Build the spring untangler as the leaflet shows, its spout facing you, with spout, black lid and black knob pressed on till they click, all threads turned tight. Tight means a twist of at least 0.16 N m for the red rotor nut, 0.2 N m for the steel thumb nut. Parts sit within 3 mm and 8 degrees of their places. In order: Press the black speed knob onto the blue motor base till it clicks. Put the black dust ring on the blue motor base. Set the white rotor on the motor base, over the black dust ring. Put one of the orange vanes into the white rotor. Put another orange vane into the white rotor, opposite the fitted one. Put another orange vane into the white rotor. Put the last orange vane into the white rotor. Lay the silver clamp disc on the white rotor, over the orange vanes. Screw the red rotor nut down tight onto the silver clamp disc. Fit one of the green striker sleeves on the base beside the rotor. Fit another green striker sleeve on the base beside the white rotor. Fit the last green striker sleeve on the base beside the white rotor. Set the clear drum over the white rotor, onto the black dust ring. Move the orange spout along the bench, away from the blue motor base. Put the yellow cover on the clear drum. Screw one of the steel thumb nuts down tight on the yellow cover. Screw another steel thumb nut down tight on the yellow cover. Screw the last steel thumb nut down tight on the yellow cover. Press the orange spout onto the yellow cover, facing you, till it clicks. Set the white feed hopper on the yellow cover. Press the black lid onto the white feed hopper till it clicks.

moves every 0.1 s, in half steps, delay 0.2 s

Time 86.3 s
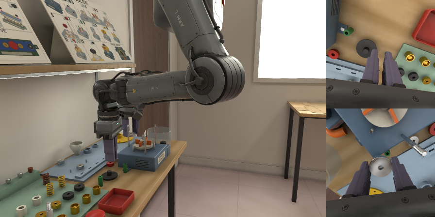C510 R468571493499600500435500424041e546516535 L458574432500600500485500401013e526507375

R529488425501488498500
R516500446499492497500
R508504471498496499500
R504502491
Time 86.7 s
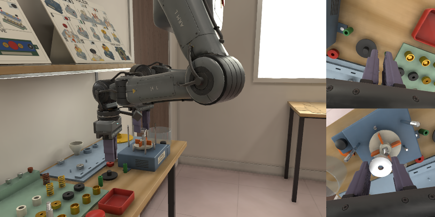C510 R478563477500600501444500417041e540515541 L458574432500600500485500401013e526507375

hold
hold
R501506498
R501514498
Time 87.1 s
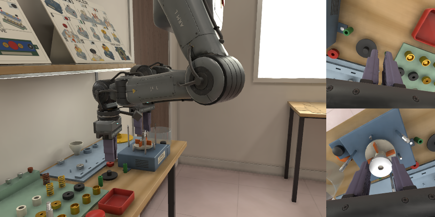C510 R479564474500600500446500416041e539516540 L458574432500600500485500401013e526507375

R500524500
R500528500
R500524500
R500518500
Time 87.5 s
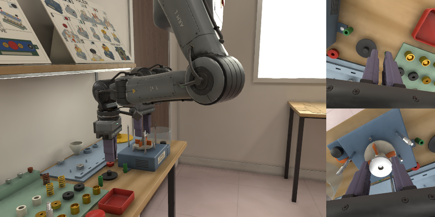C510 R479567474500600500446500416041e540516539 L458574432500600500485500401013e526507375

R500510500
hold
R500502500
hold
